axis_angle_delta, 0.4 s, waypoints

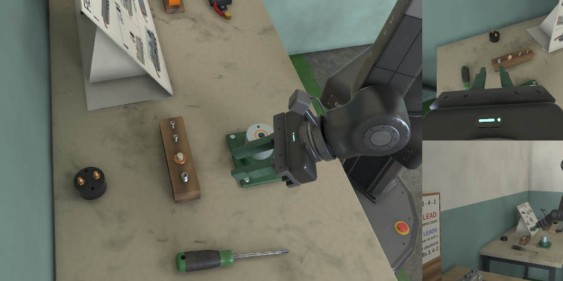R 502 -66 146, 57 -58 -58, -71 -70 0, 30. Camera 803 160 731, -41 -41 -82, -74 67 4

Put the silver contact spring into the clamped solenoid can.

position: 3.6 -7.0 -5.4; rotation: 0.46 0.39 -0.79 8.6
